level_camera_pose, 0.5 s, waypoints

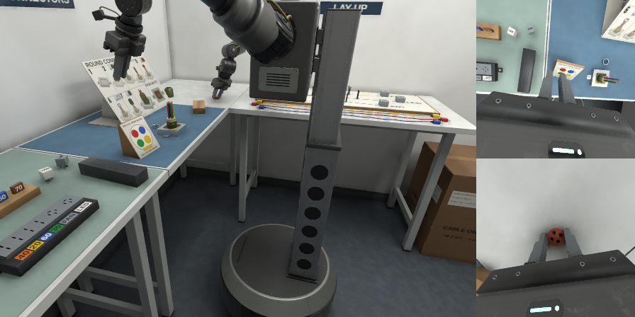R -120 421 1647, -33 87 37, 74 0 67, 33. L -344 157 850, -38 91 15, 36 0 93, 13. Base. Camera 1292, 1 45 89, 100 -1 0
R470605662467587537574500567033 L414539462462591515536500593013 B500500500

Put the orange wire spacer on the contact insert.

R459591644464588529562499579000 L414539463462591515536500593013
